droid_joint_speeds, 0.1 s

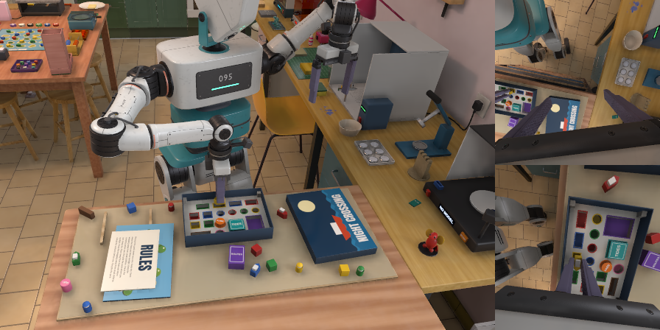R joints 91 39 -98 124 -93 84 17, 350 -123 67, 1 0 -100, 93 -36 1, 17. L joints -12 129 41 112 135 -95 42, 337 284 335, 0 0 -100, 0 100 0, 128. Torso joints 351. Base. Camera 1193 -567 931, -67 43 -61, 51 86 5

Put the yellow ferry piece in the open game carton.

[-0.01, -0.02, -0.02, 0.00, -0.01, 0.00, 0.00, 0.91, 0.01, 0.00, 0.00, 0.00, 0.00, 0.00, 0.00, 0.00, 0.000, 0.000, 0.000, 0.00]
